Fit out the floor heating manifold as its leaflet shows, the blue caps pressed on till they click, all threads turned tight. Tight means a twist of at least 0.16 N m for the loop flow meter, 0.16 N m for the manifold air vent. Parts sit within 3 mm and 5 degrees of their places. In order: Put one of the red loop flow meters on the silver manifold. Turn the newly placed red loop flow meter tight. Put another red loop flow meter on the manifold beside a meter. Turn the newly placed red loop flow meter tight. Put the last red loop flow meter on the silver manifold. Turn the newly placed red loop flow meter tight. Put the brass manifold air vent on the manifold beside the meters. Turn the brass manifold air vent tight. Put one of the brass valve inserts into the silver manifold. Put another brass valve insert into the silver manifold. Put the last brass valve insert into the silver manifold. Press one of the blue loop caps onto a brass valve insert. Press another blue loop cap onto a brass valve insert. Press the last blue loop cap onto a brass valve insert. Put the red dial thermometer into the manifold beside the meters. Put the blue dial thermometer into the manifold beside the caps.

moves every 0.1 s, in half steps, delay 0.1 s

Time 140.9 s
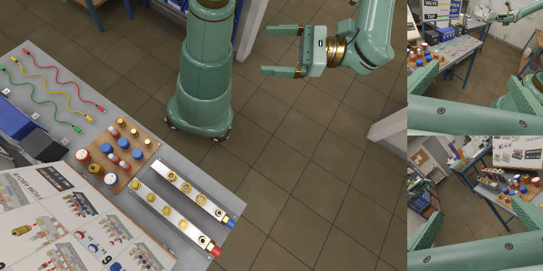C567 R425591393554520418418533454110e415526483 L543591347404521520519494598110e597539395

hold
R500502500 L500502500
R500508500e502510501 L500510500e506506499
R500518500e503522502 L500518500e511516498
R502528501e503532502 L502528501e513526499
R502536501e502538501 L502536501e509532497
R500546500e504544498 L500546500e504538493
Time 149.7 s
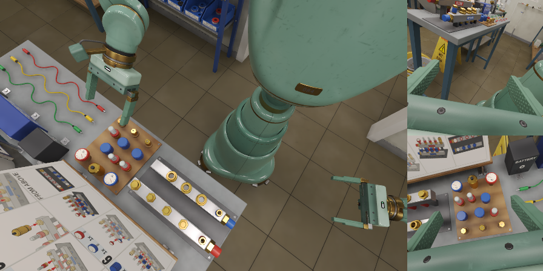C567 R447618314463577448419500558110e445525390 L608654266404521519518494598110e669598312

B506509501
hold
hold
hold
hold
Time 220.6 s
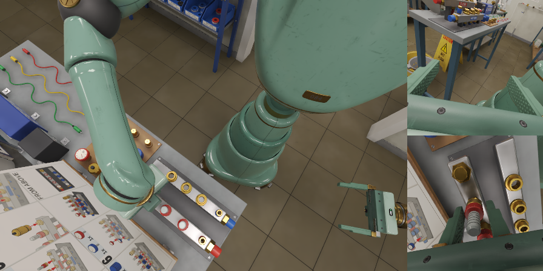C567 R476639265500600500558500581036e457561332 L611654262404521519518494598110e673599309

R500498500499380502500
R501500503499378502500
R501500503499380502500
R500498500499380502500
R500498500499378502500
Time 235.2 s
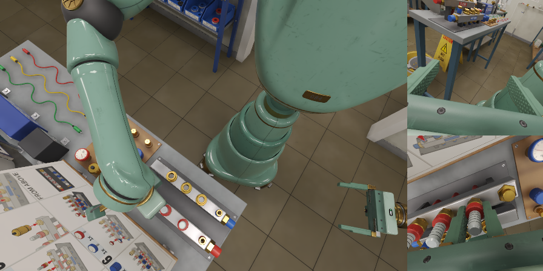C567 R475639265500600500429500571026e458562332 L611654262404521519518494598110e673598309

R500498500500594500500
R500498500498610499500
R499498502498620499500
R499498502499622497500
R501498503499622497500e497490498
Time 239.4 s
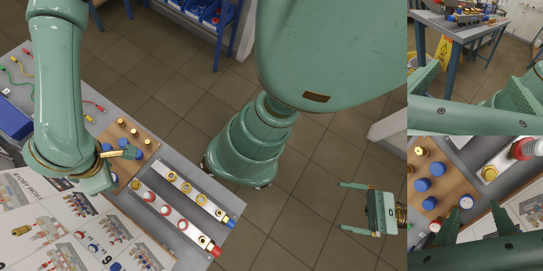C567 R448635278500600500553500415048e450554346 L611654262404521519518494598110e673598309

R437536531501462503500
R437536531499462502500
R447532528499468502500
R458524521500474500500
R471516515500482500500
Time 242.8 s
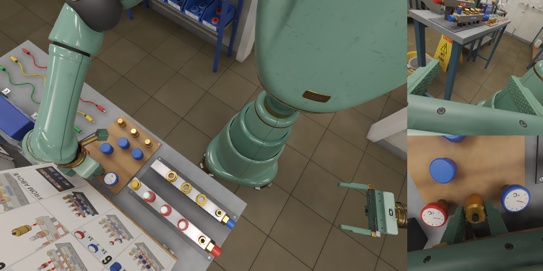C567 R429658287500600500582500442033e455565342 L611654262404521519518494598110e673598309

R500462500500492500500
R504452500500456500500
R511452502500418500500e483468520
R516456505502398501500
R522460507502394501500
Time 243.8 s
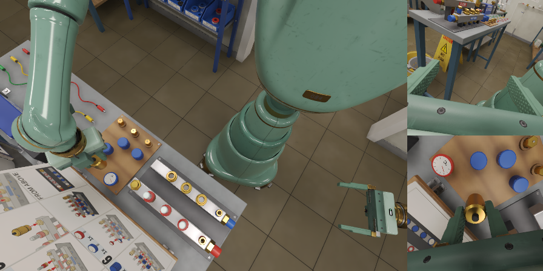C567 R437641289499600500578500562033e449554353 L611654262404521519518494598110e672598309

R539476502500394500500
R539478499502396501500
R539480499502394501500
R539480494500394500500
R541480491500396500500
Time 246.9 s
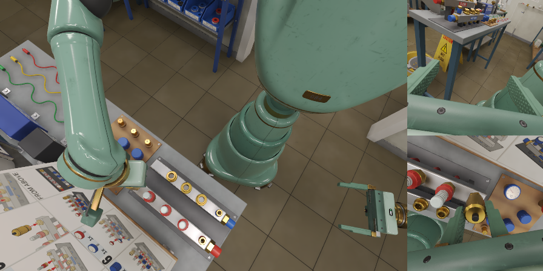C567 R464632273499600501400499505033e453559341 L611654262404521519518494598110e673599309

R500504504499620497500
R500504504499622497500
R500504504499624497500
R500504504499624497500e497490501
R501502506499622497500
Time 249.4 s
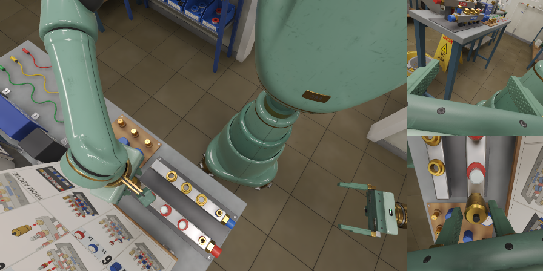C567 R465633273499600501461501408043e452555340 L611654262404521519518494598110e673598309

hold
hold
R500498500500468500500
R500500500500432500500
R500502500500404500500
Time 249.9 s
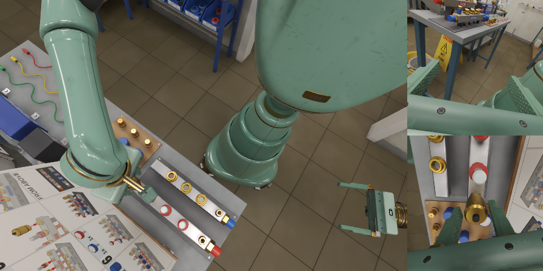C567 R465633273500600500483500401043e452555340 L611654262404521519518494598110e673598309

R500502500499390502500
R500502500499382502500
R501500503500378500500
R501500503502378501500
R499502502502378501500
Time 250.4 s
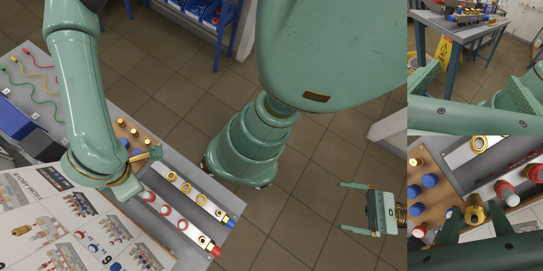C567 R465633273500600500571500429043e452556341 L611654262404521519518494598110e673598309

R500502500500378500500
R500502500500380500500e500498500
R500502500499380502500
R499502502499378502500
R501502503501380503500
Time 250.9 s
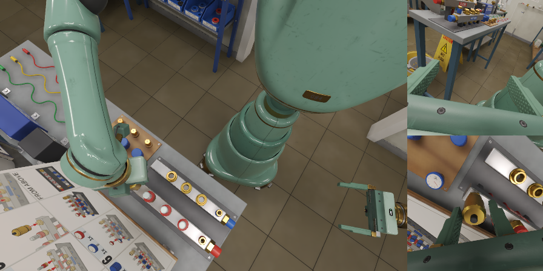C567 R465634273500600500595500532043e452556341 L611654262404521519518494598110e672598309

R499500502501380503500
R500500500499378502500
R500502500500380500500
R499502502501380503500
R500502500499378502500
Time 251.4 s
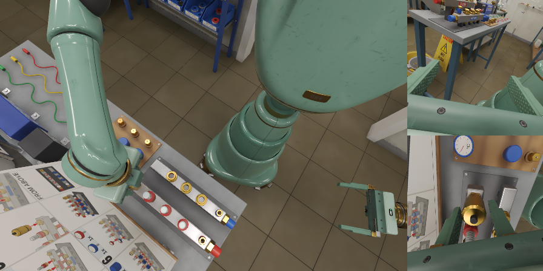C567 R465635273500600500515500599043e452558341 L611654262404521519518494598110e672598309

R500502500499378502500
R499502502500378500500
R499500502502380501500
R500500500499380502500
R500502500499380502500
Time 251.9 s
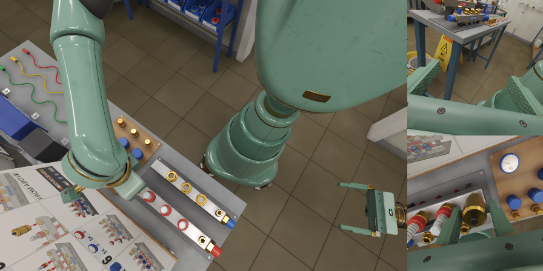C567 R464635273500600501418500557043e453559342 L611654262404521519518494598110e672598309

R499502502499384502500e498498499
R500502500500414500500
R500500500500446500460
R502498501500476500460
R502498501500492500460
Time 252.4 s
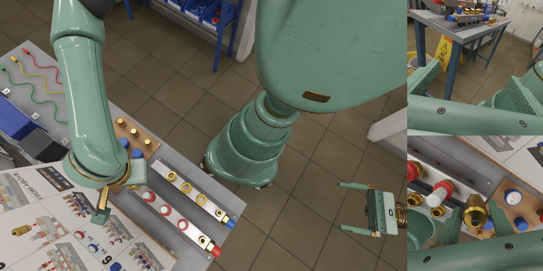C567 R464636273500600500401500483033e453559342 L611654262404521519518494598110e673599309

R502498501500500500490
R502498501500500500490
R502498501500500500490
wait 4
R502498501500532500500
R502498501500568500500
R502498501500596500500
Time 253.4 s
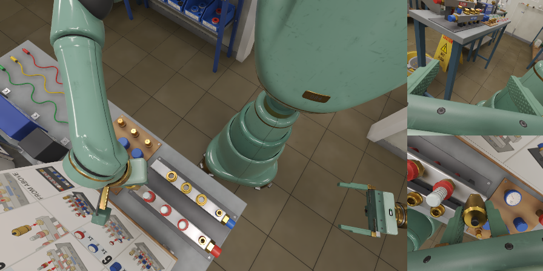C567 R464636273500600500400500498033e453559342 L611654262404521519518494598110e673599309

R502498501498610499500
R502498501498618499500
R502498501499620497500
R500498500499622497500
R500498500498622499500
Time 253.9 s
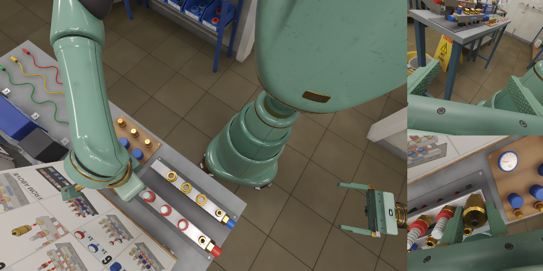C567 R464636273499600501446499584033e453559341 L611654262404521519518494598110e673599309

R499498502498622499500
R499498502497622498500
R501498503497620498500
R501498503498620499500e497490501
R501498503498620499500
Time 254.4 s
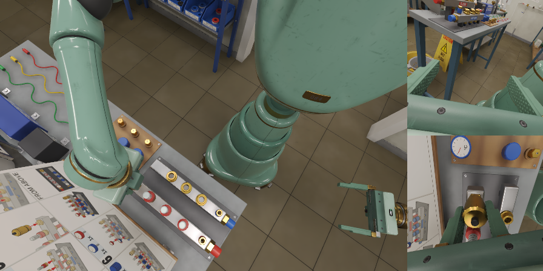C567 R464636273500600501551499586033e453558341 L611654262404521519518494598110e673598309

R501498503498622499500
R501498503498622499500
R501498503498622499500
R501498503498620499500
R501498503498620499500
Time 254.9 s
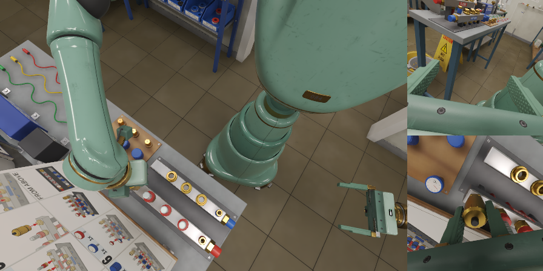C567 R464636273500600501600500503033e453558340 L611654262404521519518494598110e672598309

R502498504498620499500
R502498504497622501500
R502498504497622501500
R502498504498622499500
R503498502498620499500
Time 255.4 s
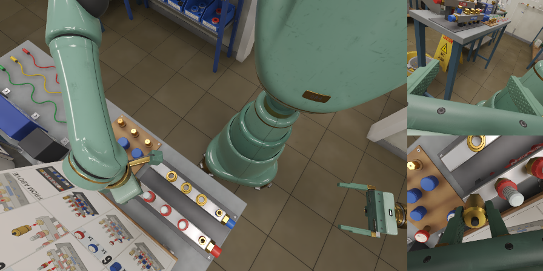C567 R464636273500600501548501412033e452557340 L611654262404521519518494598110e672598309

R503498502498614499500e496490500
R503498502498586499500
R503498502498554499510
R503498502497526501500
hold
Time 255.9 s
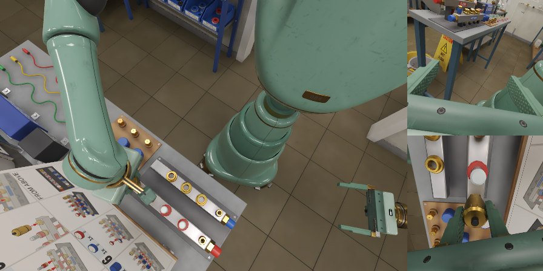C567 R464636273500600501465501406039e452556340 L611654262404521519518494598110e673599309

hold
hold
hold
R500500500500468500500
R500500500500434500500
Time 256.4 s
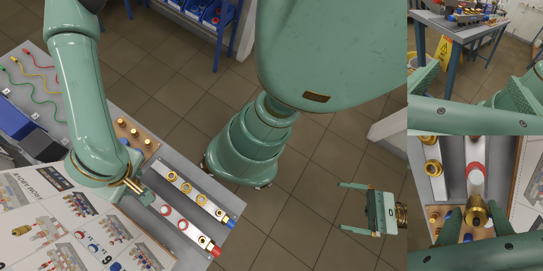C567 R464636273500600500461500408043e452556340 L611654262404521519518494598110e673599309

R500498500500406500500
R500498500500388500500
R500500500502380501500
R500500500501378503500
R499500502499380502500
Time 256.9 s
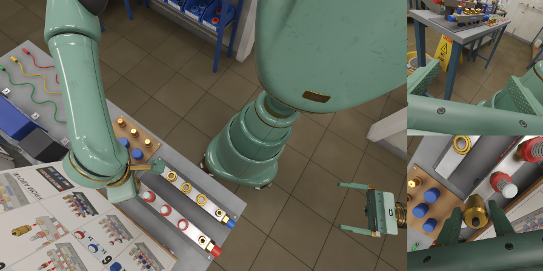C567 R464636273500600500553500415043e452557340 L611654262404521519518494598110e673599309

R501500503500380500500
R500498500502380501500
R500498500499378502500
R500500500499378502500
R499500502499378502500
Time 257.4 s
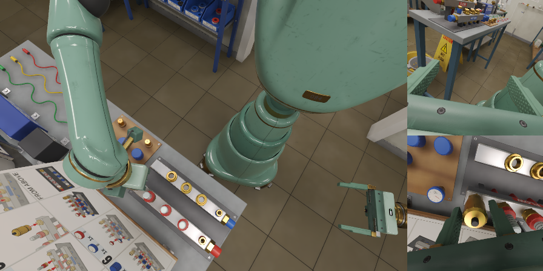C567 R464636273500600500599500510043e452558341 L611654262404521519518494598110e673599309

R500498500502380501500
R502498501502380501500e499496497
R502500501499378502500
R499500502499378502500
R499500502499380502500
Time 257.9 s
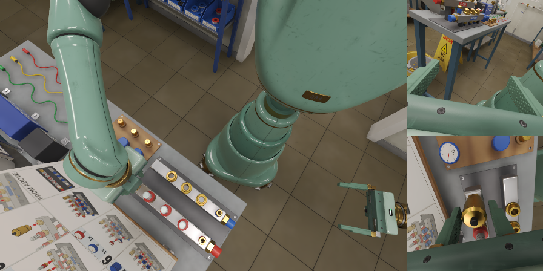C567 R464636273500600500535500594043e452558341 L611654262404521519518494598110e673599309

R500498500499380502500
R500500500501378503500
R500500500502378501500
R502500501500380500500
R502498501500380500500
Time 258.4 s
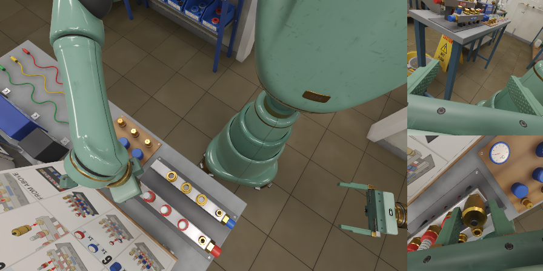C567 R464636273500600500441500581043e453559341 L611654262404521519518494598110e673599309

R500498500499380502500
R500498500499384502500
R500500500500414500500
R499500502500446500460
R500500500500476500460
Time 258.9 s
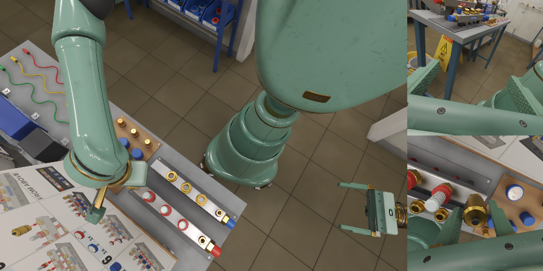C567 R464636273500600500400500493043e453560342 L611654262404521519518494598110e673599309

R502500501500492500467
hold
hold
hold
R502500501500532500500
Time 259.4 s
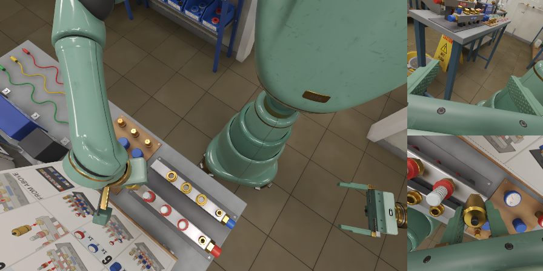C567 R464636273500600500402500482033e453560342 L611654262404521519518494598110e673599309

R502500501500568500500
R502500501500596500500
R502500501500612500500e498490496
R502500501498620499500
R500500500499620497500
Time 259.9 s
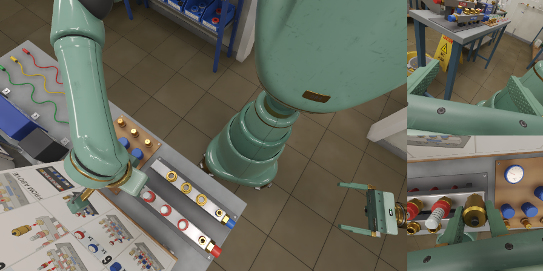C567 R464636273499600500416499554033e453559341 L611654262404521519518494598110e673598309

R500500500499620497500
R500500500498622499500
R499500502498622499500
R499500502498620499500
R499500502497620498500
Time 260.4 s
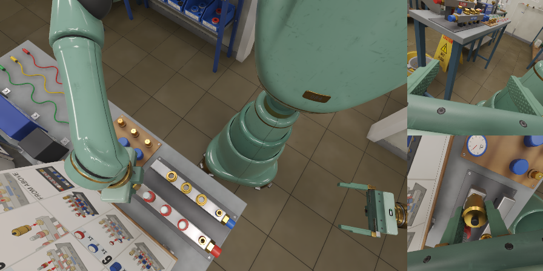C567 R464636273499600501510499600033e453559341 L611654262404521519518494598110e673598309

R501500503497622498500
R501500503498622499500
R501500503498620499500
R501500503498620499500
R501500503498622499500
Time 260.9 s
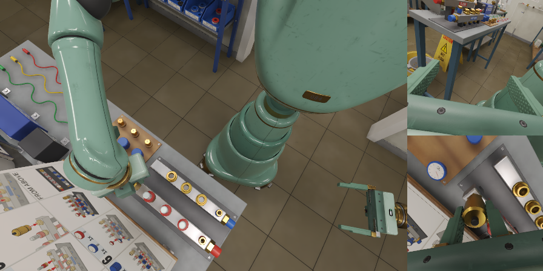C567 R464636273500600501593500536033e453558340 L611654262404521519518494598110e673598309

R501500503498622499500
R502500504498620499500e496490502
R502500504498622499500
R502500504498622499500
R502500504498622499500
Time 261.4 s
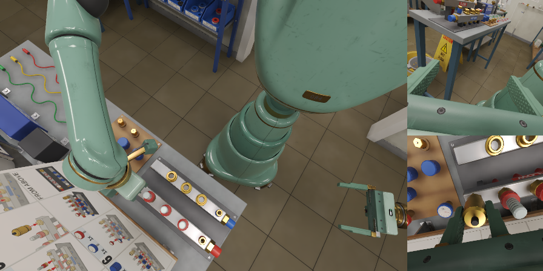C567 R464636273500600501574501432033e452557340 L611654262404521519518494598110e672598309

R502500504498620499500
R503500502497620501500
R503500502497616501500
R503500502498588499500
R503500502498554499510
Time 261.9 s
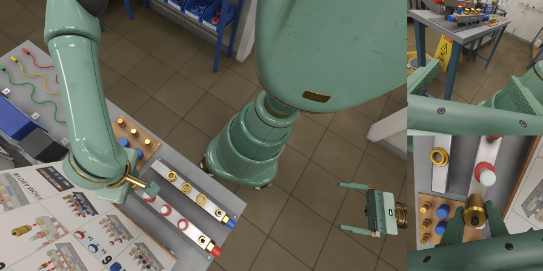C567 R464636273500600501477501403033e452556340 L611654262404521519518494598110e672598309

R503500502498524499500
hold
hold
R498498499
hold
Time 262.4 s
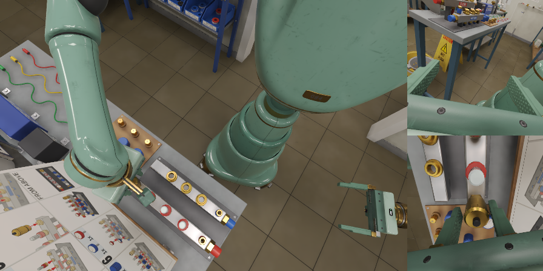C567 R464636273500600500461500408043e452556340 L611654262404521519518494598110e673598309

hold
hold
R500500500499470502500
R500500500499436502500
R502498501500408500500
R502498501502392501500
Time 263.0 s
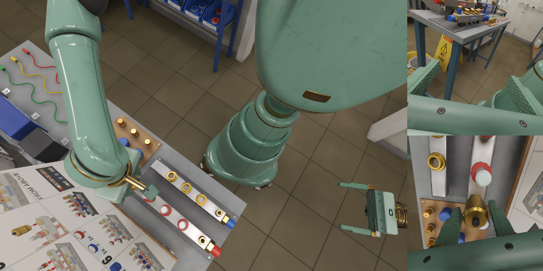C567 R464636273500600500482500402043e452557341 L611654262404521519518494598110e672598309

R499500502501384503500
R499500502499382502500
R500500500500382500500
R500500500502384501500e499496497
R502500501502384501500
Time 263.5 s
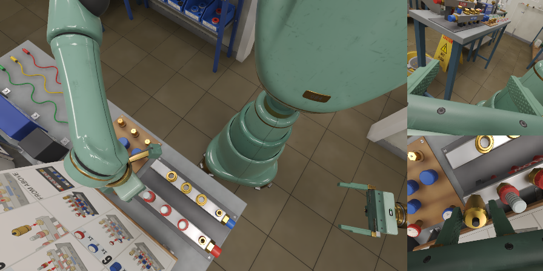C567 R464636273500600500582500443043e452557341 L611654262404521519518494598110e673598309

R500498500499382502500
R501500503499382502500
R499498502500382500500
R500498500502382501500
R500500500501384503500
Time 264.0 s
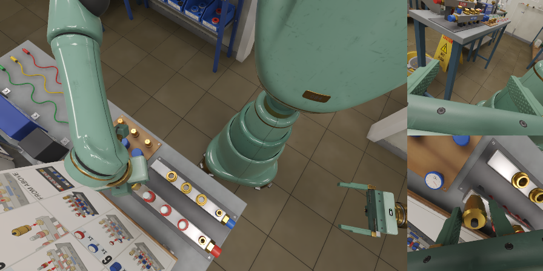C567 R464636273500600500589500546043e452558341 L611654262404521519518494598110e673598309

R500500500499384502500
R500500500500382500500
R500500500500382500500
R502500501499382502500
R500498500499384502500
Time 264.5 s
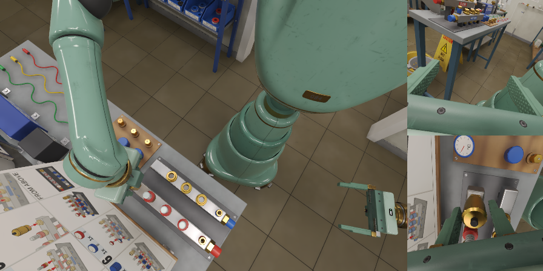C567 R464636273500600500503500600043e453559341 L611654262404521519518494598110e673598309

R499498502499388502500
R502500501500416500500
R502500501500448500460
R500498500500476500460
R499498502499492502490
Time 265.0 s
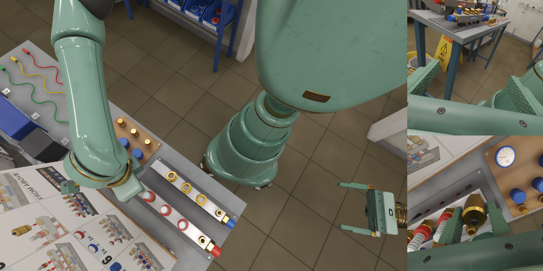C567 R464636273500600500435500576034e453560342 L611654262404521519518494598110e673598309

R499498502499500502490
R499498502500502500490
hold
hold
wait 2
R499498502500530500500
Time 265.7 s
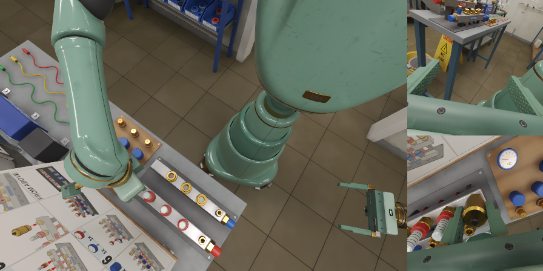C567 R464636273500600500433500574033e453560342 L611654262404521519518494598110e673598309

R499498502500562500500
R499498502500586500500e498492496
R499498502500602500500
R499498502500610500500
R499498502499612497500
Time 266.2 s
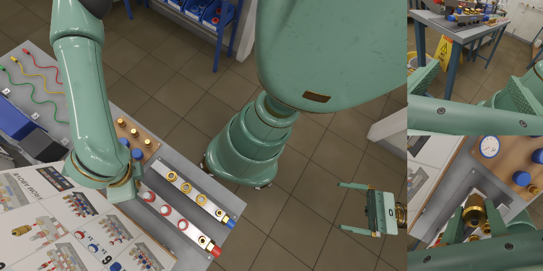C567 R465636273500600500483500599033e453559341 L611654262404521519518494598110e673598309

R499498502499612497500
R498498503498612499500
R498498503498612499500
R500498504498612499500
R500498504498612499500
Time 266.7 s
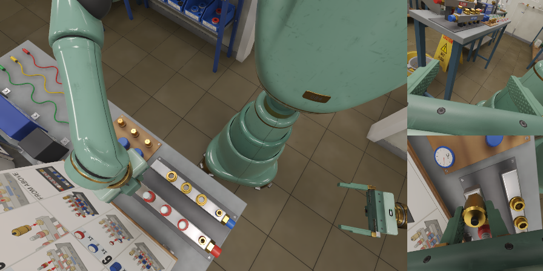C567 R464636273500600500575500567033e453558341 L611654262404521519518494598110e673598309

R500498504499612497500
R501498506499612497500
R501498506499612497500
R501498506499612497500e497490498
R502498504499612497500
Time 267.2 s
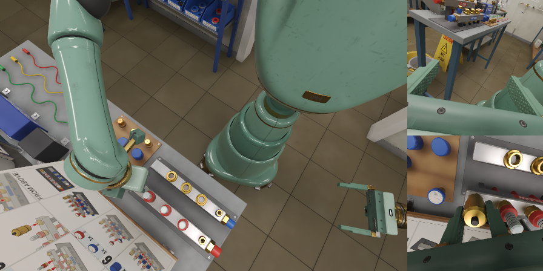C567 R464636273499600500596501472033e453558341 L611654262404521519518494598110e673598309

R502500504499612497500
R504500505498612499500
R504498505498614499500
R502498504499610497500
R499498502499584497500
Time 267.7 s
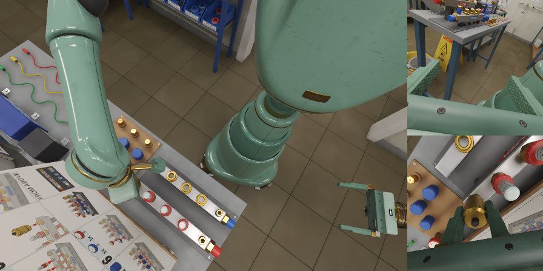C567 R464636273499600500529501404034e452557340 L611654262404521519518494598110e672598309

R499500502498552499500
R499500502497528501500
hold
hold
R498500503500502500510
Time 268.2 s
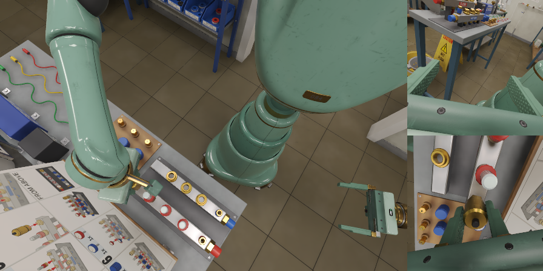C567 R465636273500600500487500401033e452557340 L611654262404521519518494598110e673598309

hold
hold
hold
hold
hold
R500482500500490500500
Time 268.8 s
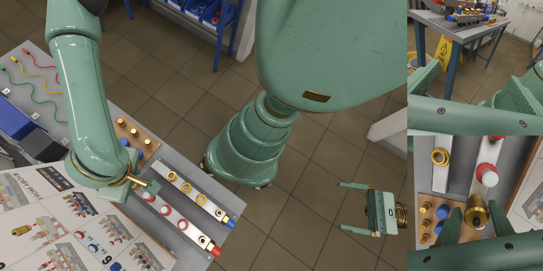C567 R464636273500600500486500401043e452557340 L611654262404521519518494598110e672598309

R500464500500474500500
R500452500500438500500
R502452501500404500497
R501460513493388503500
R501472524486386503497
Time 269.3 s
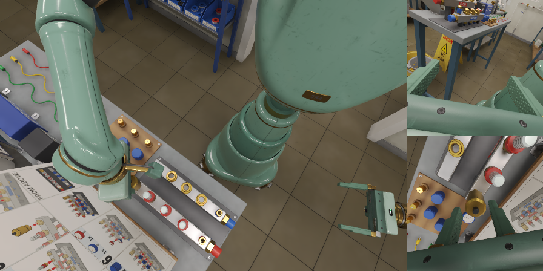C567 R464628273500600500528500404042e451553342 L611654262404521519518494598110e673598309

R502492537483386508500
R502512544480388513500
R501524546480388520500
R500528545479388525495
R501530543482390531500
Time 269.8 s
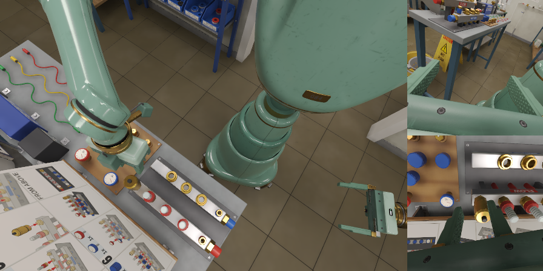C567 R465627283498599483597497476039e447549358 L611654262404521519518494598110e672598309

R500530545485392538500
R500532545486394544500
R499532542489396550500
R499534542493398555500
R500534540497400560500
